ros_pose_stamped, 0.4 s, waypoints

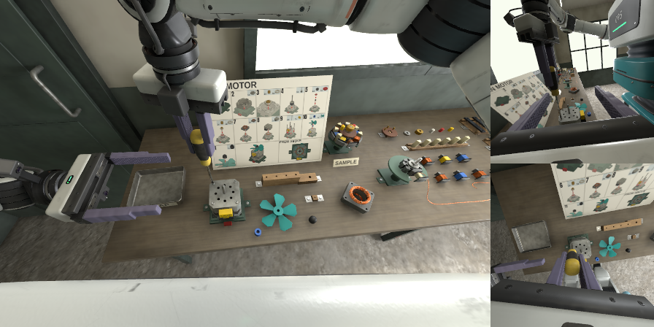R 401 90 1060, 0 0 -100, -23 -97 0, 28. L 330 174 1038, 8 -100 -5, -100 -8 0, 112. Base. Head -1 54. Camera 143 -1 1353, 59 -1 -81, -2 -100 0
right_pose: {position: {x: 0.4015, y: 0.0902, z: 1.0596}, orientation: {x: 0.993, y: -0.117, z: 0.001, w: 0.002}}
right_gripper: {position: 0.0284}
left_pose: {position: {x: 0.3298, y: 0.1744, z: 1.0380}, orientation: {x: 0.533, y: -0.492, z: 0.507, w: 0.465}}
left_gripper: {position: 0.1124}
base: {forward: 0.0000, left: 0.0000, turn_left: 0.000}
head: {pan: -0.017, tilt: 0.942}

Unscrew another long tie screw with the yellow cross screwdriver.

right_pose: {position: {x: 0.4018, y: 0.0892, z: 1.0598}, orientation: {x: 0.828, y: -0.561, z: 0.000, w: -0.001}}
right_gripper: {position: 0.0000}
left_pose: {position: {x: 0.3299, y: 0.1743, z: 1.0377}, orientation: {x: 0.532, y: -0.493, z: 0.507, w: 0.466}}
head: {pan: -0.017, tilt: 0.941}
